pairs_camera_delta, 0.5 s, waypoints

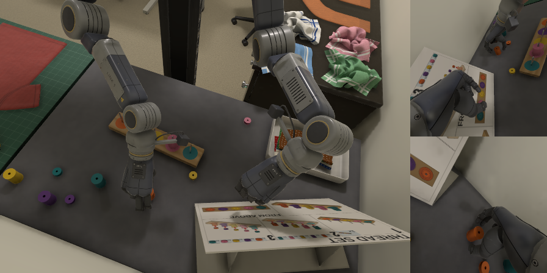R -161 159 707, -9 52 85, -8 85 -52, 54, tips 15 12 124, 24 81 125, 6 82 125, -10 40 66, -21 39 60. L 110 122 625, -6 39 92, 85 -47 25, 14, tips 15 -26 125, 15 -67 125, 6 -43 74, -10 -40 66, -21 -39 59. Base. Camera 740, 9 -49 -87

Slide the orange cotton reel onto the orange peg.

R: position x=+0 y=+3 z=+6 rotation rx=-0.1 ry=+0.0 rz=+0.0 grip=-9 thumb thumb_x=+0 thumb_y=+5 thumb_z=+0 index index_x=+0 index_y=-5 index_z=+0 middle middle_x=+0 middle_y=-5 middle_z=+0 ring ring_x=+0 ring_y=+0 ring_z=+0 little little_x=+0 little_y=+0 little_z=+0 | L: position x=+0 y=+0 z=+0 grip=+1 thumb thumb_x=+0 thumb_y=+0 thumb_z=+0 index index_x=+0 index_y=+0 index_z=+0 middle middle_x=+0 middle_y=+0 middle_z=+0 ring ring_x=+0 ring_y=+0 ring_z=+0 little little_x=+0 little_y=+0 little_z=+0 | base forward=+0 left=+0 turn_left=+0.0
